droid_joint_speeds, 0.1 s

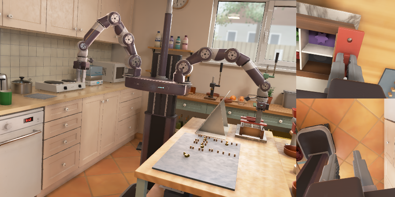R joints 44 23 5 115 1 37 -44, 320 -433 262, 0 0 -100, 0 -100 0, 27. L joints 95 51 23 60 0 46 -6, 13 692 133, 1 0 -100, 100 0 1, 9. Torso joints 870. Base. Camera 1740 576 486, -92 -34 -18, -36 93 10

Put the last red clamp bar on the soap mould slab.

[0.00, -0.01, 0.00, 0.01, 0.00, 0.00, 0.00, 0.72, 0.01, 0.01, 0.00, -0.01, 0.00, 0.01, -0.01, 1.00, 0.000, 0.000, 0.000, 0.00]
